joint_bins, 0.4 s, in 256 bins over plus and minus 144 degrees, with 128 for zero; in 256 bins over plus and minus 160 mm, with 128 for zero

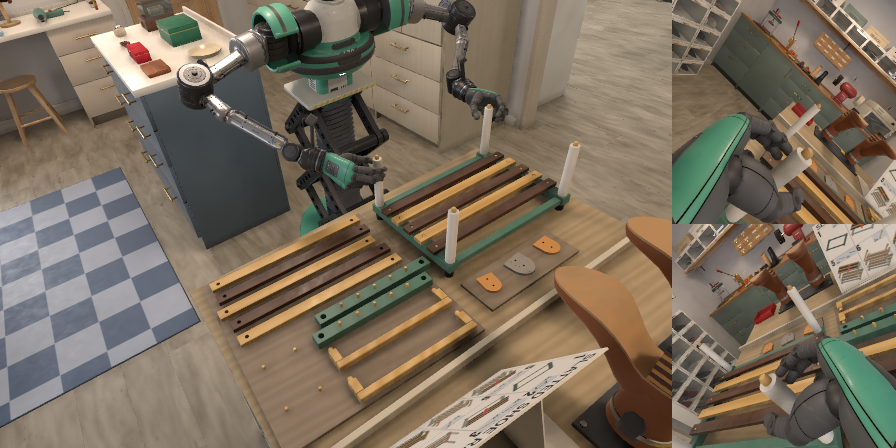R joints 85 78 -106 107 40 12 115, 536 -200 175, 18 93 -32, 98 -20 -2, 42, tips 15 18 124, 24 75 125, 7 75 125, -10 40 66, -22 39 60. L joints 31 72 -57 123 142 41 8, 535 204 171, 68 -71 -18, -72 -69 -1, 41, tips 15 -19 124, 24 -75 125, 6 -75 125, -10 -40 66, -21 -39 60. Torso joints 246. Base. Camera 1360 -764 839, -68 35 -65, 53 84 -11

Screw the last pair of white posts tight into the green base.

121 123 129 119 134 147 129 111 128 128 128 128 128 128 128 128 128 128 128 128 128 128 128 125 109 127 125 119 158 124 110 128 128 128 128 128 128 128 128 128 128 128 128 128 128 128 128 128 128 128
